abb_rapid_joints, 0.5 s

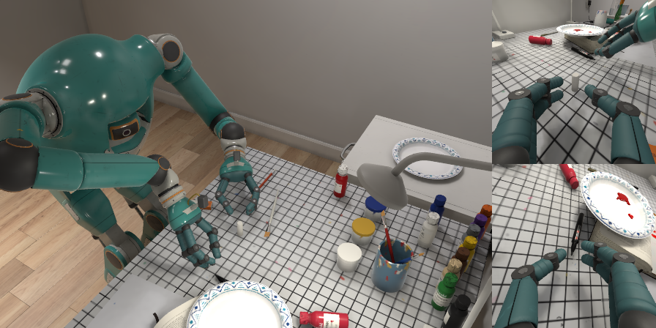R joints -48 148 67 121 -140 71 -1, 577 -213 57, 73 -17 -66, 6 -95 32, 21, tips 0 -20 145, 12 18 147, -12 18 147. L joints 51 26 -23 118 -142 51 -93, 545 -41 47, 57 -76 -33, -80 -59 -2, 32, tips 0 25 146, 12 -24 147, -12 -24 147. Torso joints 328. Camera 989 -708 844, -42 66 -63, 85 53 -1
T_ROB_R: MoveAbsJ [-48.4,147.5,67.0,120.5,-140.0,70.7,-1.0], vmax, fine, tool0;
T_ROB_R: g_MoveTo 21.5;
T_ROB_R: Set_thumb [0.0,-20.1,145.4];
T_ROB_R: Set_index [11.5,18.5,146.8];
T_ROB_R: Set_middle [-11.5,18.4,146.8];
T_ROB_L: MoveAbsJ [51.3,26.5,-23.2,118.3,-142.4,50.9,-93.1], vmax, fine, tool0;
T_ROB_L: g_MoveTo 31.8;
T_ROB_L: Set_thumb [0.0,25.0,145.7];
T_ROB_L: Set_index [11.5,-23.9,146.7];
T_ROB_L: Set_middle [-11.5,-23.9,146.7];
Set_torso [328.3];

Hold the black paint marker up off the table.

T_ROB_R: MoveAbsJ [-63.6,147.3,81.4,117.9,-144.5,75.6,-6.6], vmax, fine, tool0;
T_ROB_R: g_MoveTo 21.9;
T_ROB_R: Set_thumb [0.0,-20.5,145.5];
T_ROB_R: Set_index [11.5,18.9,147.0];
T_ROB_R: Set_middle [-11.5,18.9,147.0];
T_ROB_L: MoveAbsJ [50.3,25.6,-23.8,116.1,-142.2,46.6,-95.1], vmax, fine, tool0;
T_ROB_L: g_MoveTo 31.5;
T_ROB_L: Set_thumb [0.0,24.9,145.7];
T_ROB_L: Set_index [11.5,-23.6,147.0];
T_ROB_L: Set_middle [-11.5,-23.6,147.0];
Set_torso [329.2];
